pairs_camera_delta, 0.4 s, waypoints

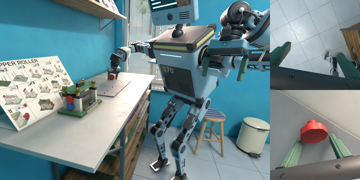R -217 -111 1372, -22 79 58, 87 -11 49, 66. L 313 -53 523, -15 98 14, -60 -20 77, 110. Base. Camera 370, 4 -95 -32

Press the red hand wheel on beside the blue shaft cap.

R: position x=-3 y=-2 z=+4 rotation rx=-5.1 ry=+0.4 rz=-3.4 grip=+7 | L: position x=+0 y=+0 z=+0 | base forward=+0 left=+0 turn_left=+0.0
